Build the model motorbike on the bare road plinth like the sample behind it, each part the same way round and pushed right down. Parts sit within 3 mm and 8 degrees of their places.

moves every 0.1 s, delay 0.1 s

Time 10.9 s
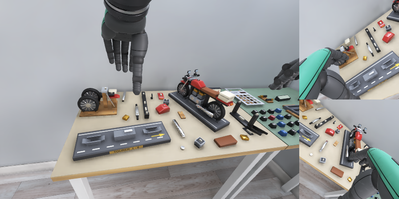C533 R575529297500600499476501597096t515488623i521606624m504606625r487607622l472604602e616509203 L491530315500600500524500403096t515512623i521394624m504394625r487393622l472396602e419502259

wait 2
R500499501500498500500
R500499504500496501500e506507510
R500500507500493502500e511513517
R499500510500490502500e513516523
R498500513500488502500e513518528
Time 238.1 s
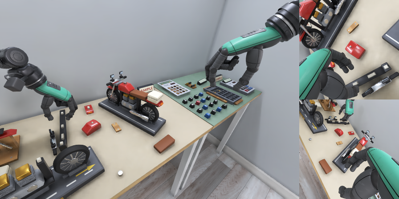C533 R550534322500600500406500535041t515518624i524575625m506575625r490540566l479539559e618529261 L422579339479597492417478449036t515479625i524428626m507428625r490460566l478461560e394538253

L501467500e503484501
L501471500
L500478499
L500489500
L500497500
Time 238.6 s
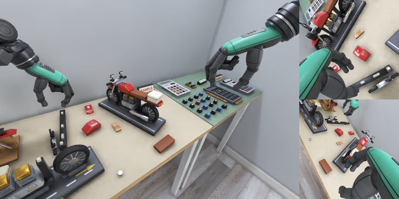C533 R550534322500600500406500535041t515518624i524575625m506575625r490540566l479539559e618529261 L422567339479597492417478449036t515479625i524428626m507428625r490460566l478461560e396532254

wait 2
Li500499500
Lt500505501i499493501m499506497
Lt500516502i497482502m498521483
Lt500526500i494473500m499526467
Lt500527497i494475497m501519459
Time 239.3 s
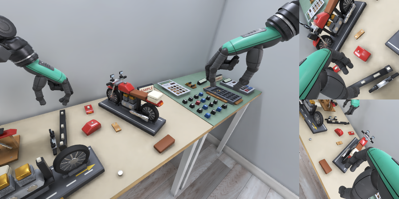C533 R550534322500600500406500535041t515518624i524575625m506575625r490540566l479539559e618529261 L422567339479597492417478449046t515490626i522414628m505443614r490460566l478461560e396532254

Li495485496m501509471
Li497494498m501501485
Lm500500493
hold
L500500499t500491501i500503501
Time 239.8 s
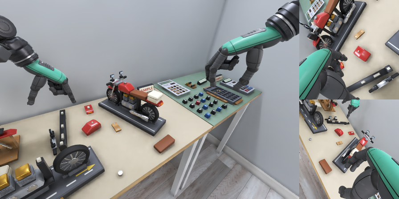C533 R550534322500600500406500535041t515518624i524575625m506575625r490540566l479539559e618529261 L422567339479597492417478449071t515512623i515394624m506456576r490460566l478461560e396532254

L499502499501499499500t500485502i500509502
L497504498501499498500t500484501i500512501
L497505498501499498500t500487500i500514500
L497505498t500489500i500511500
L497505498501499498500t500487500i500512500
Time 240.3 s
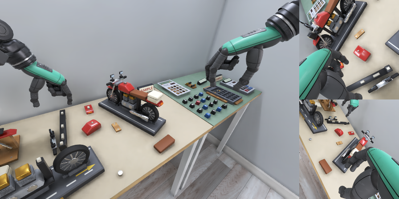C533 R550534322500600500406500535041t515518624i524575625m506575625r490540566l479539559e618529261 L421568339481598493417480447044t515493624i515410625m506456575r490460566l478461560e394534252

L497505498501499498500t500486500i500513500
L497505497501498498500t500489500i500512500
L497506497501498497500t500491500i500512500
L496507497502498496500t500492500i500512500
L495508497502498496500t500497500i500506500
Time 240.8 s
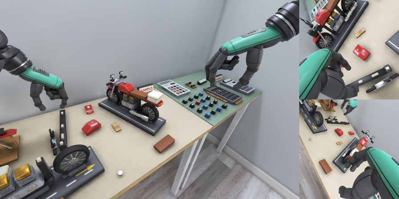C533 R550534322500600500406500535041t515518624i524575625m506575625r490540566l479539559e618529261 L420572338486599494418485445018t515476625i516429625m506456574r490460566l478461560e391536249

L495508497502497496500t501493498i501508498m500500499r500500499l500500499
L496508496502497496500t500498500i499503500m501500500r499500500
L495508496502497496500t500496499i500504499r499500500
L495508497502498496500t500503501i499497501r500500501l501500500
L495508497503498496500t500501500i500501500m499500500
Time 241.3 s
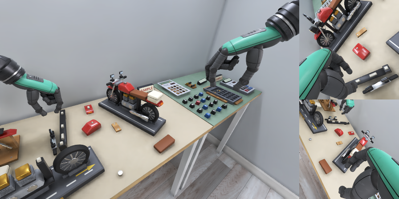C533 R550534322500600500406500535041t515518624i524575625m506575625r490540566l479539559e618529261 L417576336493600498420493440008t515470624i516437625m507456574r489460566l478461559e387540244

L496508497503498497500t501491498i501509498m499500498r500500499l501500499
L496507497502498497500t500498500i500502500m499500500r500499500l500500501
L496507497502498496500t500493499i500505499m500500499r500500499l500500499
L496507497502498496500t499504501i499496501m500500501r500500501l500500501
L496507497502498497500
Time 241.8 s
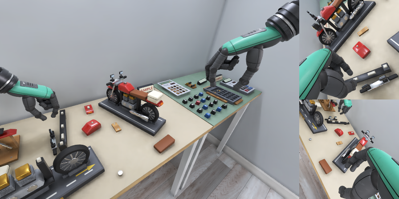C533 R550534322500600500406500535041t515518624i524575625m506575625r490540566l479539559e618529261 L415580335500600502422501437001t516465623i516441624m506456573r490460566l479461559e383544239

L496506497502498498500
L497506497501498498500
L497505498501498498500
L498505498501499498500
L498505498501499498500
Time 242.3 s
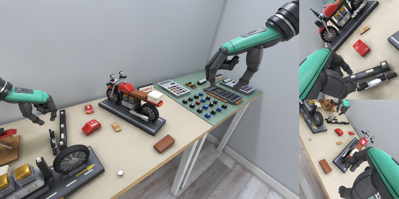C533 R550534322500600500406500535041t515518624i524575625m506575625r490540566l479539559e618529261 L414584334504600505425506434007t515469624i515438625m506456574r490460566l479461560e382546235

L498504498
L498504498501499499500e498499495
L498504499501499499500e498499496
L498502499501500499500
hold
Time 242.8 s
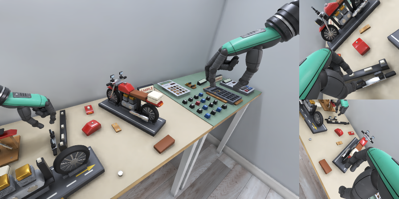C533 R550534322500600500406500535041t515518624i524575625m506575625r490540566l479539559e618529261 L412586333507600506426509433007t515469624i515438625m506456574r490460566l479461560e381546234

hold
hold
L501510500
L501520500500499500500
L500523500
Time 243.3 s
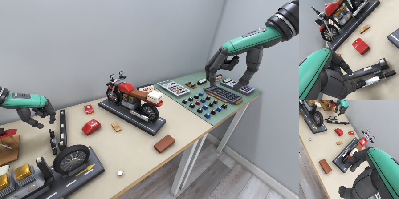C533 R550534322500600500406500535041t515518624i524575625m506575625r490540566l479539559e618529261 L413591333507600507426509433007t515469624i515438625m506456574r490460566l479461560e381548233

L500518500
L500510500
hold
hold
Lt500498500i500501500
Lt500495500i500503500
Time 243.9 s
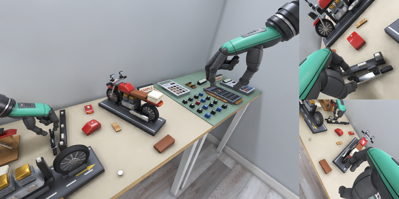C533 R550534322500600500406500535041t515518624i524575625m506575625r490540566l479539559e618529261 L413596333507600507426510433007t515469624i515438625m506456574r490460566l479461560e381550233

hold
Lt500496500i500503500
Lt501500500i500499500
Lt501496499i501504499m500500499r500500499l500500499
Lt500499500i500501500m500501500
Lt500499500m500501500
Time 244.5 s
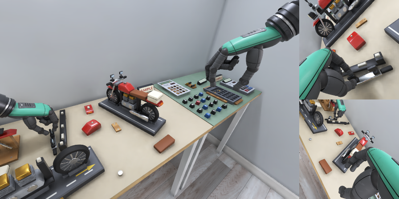C533 R550534322500600500406500535041t515518624i524575625m506575625r490540566l479539559e618529261 L413596333507600507426510433000t516463624i516443625m506456574r490460566l478461559e381550233

Lt500494498i500505498m500500498r500500498l501500499
Lt501488496i502511496m500500497r500500497l501500497
Lt501488496i502511496m500500497r500500497
Lm500500497r500500497l501500497
Lm500500497r500500497l501499498
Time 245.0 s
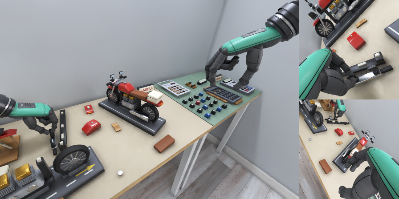C533 R550534322500600500406500535041t515518624i524575625m506575625r490540566l479539559e618529261 L413596333507600507426510433000t516461623i516444624m506457570r490460562l479461556e381550233

Lm500500497l501499498
Lm500500497r500500497l500500498
Lm500500497l500500498
L500499499
L500494499m500500497r500499498l500499498
L500487500
L500482500
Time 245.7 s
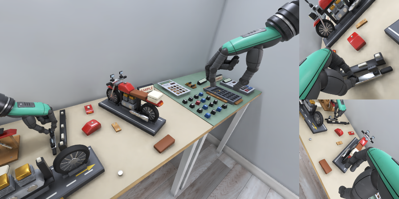C533 R550534322500600500406500535041t515518624i524575625m506575625r490540566l479539559e618529261 L413592333507600507426510433000t516461623i516444624m506456564r490459557l479459552e381549233

L501482500m500499498r500499499l500499499
L500488500
hold
L500499500r499498499
hold
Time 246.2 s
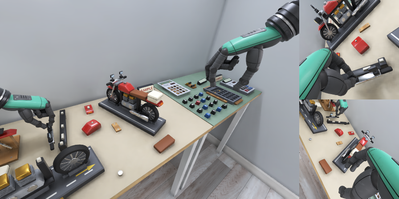C533 R550534322500600500406500535041t515518624i524575625m506575625r490540566l479539559e618529261 L413588333507600507426510433000t516461623i516444624m506455563r490458556l478459551e381548233

L500497499
L500488499
L501477500e500489502
L507463501e501484505
L515455501e502483507
L530461500499500500500
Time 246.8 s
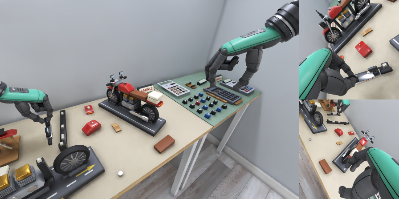C533 R550535323500600500406500535041t515518624i524575625m506575625r490540566l479539559e618529261 L416574333507600507426510433000t516461623i516444624m506455563r490457556l478458551e381542235

L544471502
L554484503499500499500
L558494503499500499500e511495518
L559500502499501499500e513495519
L558504502499501499500e515498520
